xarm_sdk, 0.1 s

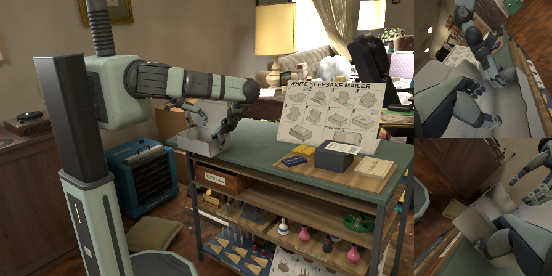R 477 -85 743, 0 0 -100, 5 100 0, 4, tips 13 31 102, 16 47 104, 4 48 104, -10 50 101. L 464 28 845, 11 -11 -99, -55 82 -15, 57, tips 13 -4 105, 18 -74 105, 3 -75 105, -10 -75 102. Base. Camera -503 -949 1283, 68 65 -35, 66 -74 -9
right.set_servo_cartesian([476.9, -84.9, 743.3, -179.9, -0.1, 176.9])
right.set_gripper_position(40)
right.move_thumb(13.0, 31.5, 102.2)
right.move_index(16.5, 47.5, 103.9)
right.move_middle(4.4, 48.2, 103.6)
right.move_ring(-10.5, 49.5, 101.0)
left.set_servo_cartesian([464.0, 27.7, 844.7, -171.4, 1.7, -145.6])
left.set_gripper_position(605)
left.move_thumb(12.9, -4.5, 104.8)
left.move_index(17.6, -74.2, 105.4)
left.move_middle(3.3, -74.7, 105.2)
left.move_ring(-10.2, -75.2, 102.4)
base.move(0.0, 0.0, 0.0)

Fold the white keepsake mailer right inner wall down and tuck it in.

right.set_servo_cartesian([477.6, -85.3, 741.1, -180.1, -0.2, 176.7])
right.set_gripper_position(0)
right.move_thumb(16.0, 53.9, 91.2)
right.move_index(16.5, 34.0, 98.0)
right.move_middle(4.3, 41.3, 100.4)
right.move_ring(-10.2, 49.0, 100.9)
left.set_servo_cartesian([448.5, 21.9, 850.7, -168.4, 1.4, -137.1])
left.move_thumb(13.1, -4.4, 104.7)
left.move_index(17.2, -74.0, 105.5)
left.move_middle(3.5, -73.9, 105.4)
left.move_ring(-10.2, -75.4, 102.4)
base.move(0.1, 0.0, 0.0)
